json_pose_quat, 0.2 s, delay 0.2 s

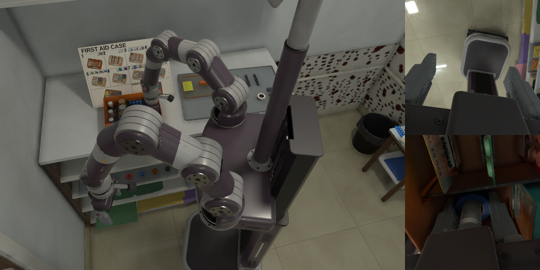R 408 -372 27, -1 6 -100, 34 -94 -6, 43. L 419 179 212, 0 0 -100, 0 -100 0, 94. Base. Camera 93 567 1168, 5 -60 -80, -99 -11 2
{"right": {"position": [0.408, -0.372, 0.027], "rotation": [0.029, -0.985, -0.171, -0.001], "gripper": 0.043}, "left": {"position": [0.419, 0.179, 0.212], "rotation": [0.001, -1.000, 0.000, 0.001], "gripper": 0.094}, "base": [0.000, 0.000, 0.000]}

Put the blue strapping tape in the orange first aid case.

{"right": {"position": [0.408, -0.372, 0.020], "gripper": 0.032}, "left": {"rotation": [0.001, -1.000, 0.000, 0.002]}}
